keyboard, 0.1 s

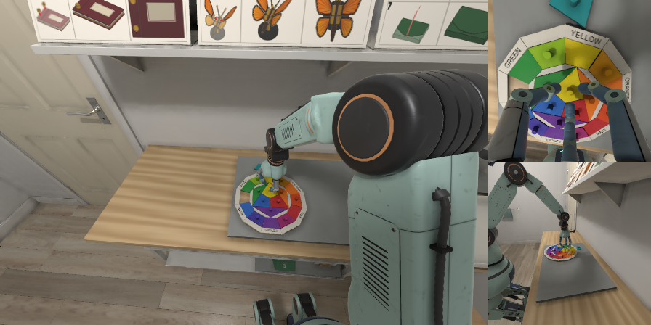R 109 583 437, -1 100 8, 95 3 -31, 32, tips 0 -24 146, 21 12 146, -21 12 147. Base. Camera 660, 0 72 69, 100 0 0

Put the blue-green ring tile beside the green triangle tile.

> a3 r6 w18 i5 q8 l1
